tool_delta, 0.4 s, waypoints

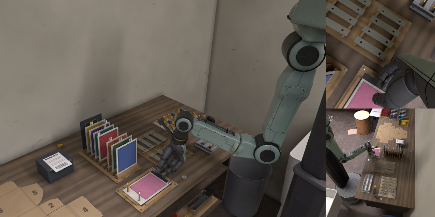R 18 852 993, -58 71 -41, 47 70 54, 17, tips 19 38 148, 31 75 150, 8 74 150, -14 50 71. Base. Camera 899, 2 48 88, 100 -3 0

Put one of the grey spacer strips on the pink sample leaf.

R499516449480477468514t500493500i500506500m500506500r500498509 B500500500
